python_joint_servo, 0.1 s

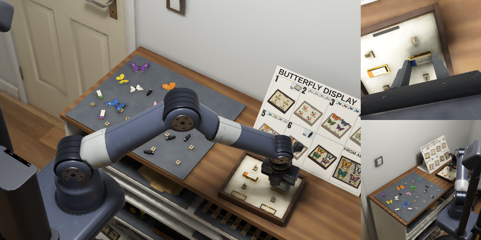R joints 54 61 53 10 56 -63, 462 -499 51, 23 -6 -97, 5 -100 7, 43. Torso joints 527. Base. Camera -619 -777 1443, 59 37 -72, 55 -83 3
arm.servo_j([0.945, 1.067, 0.925, 0.183, 0.973, -1.093])
arm.gripper.move(0.043)
torso.move(0.527)
base.move(0.000, 0.000, 0.000)

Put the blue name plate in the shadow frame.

arm.servo_j([0.947, 1.071, 0.934, 0.188, 0.959, -1.102])
arm.gripper.move(0.038)
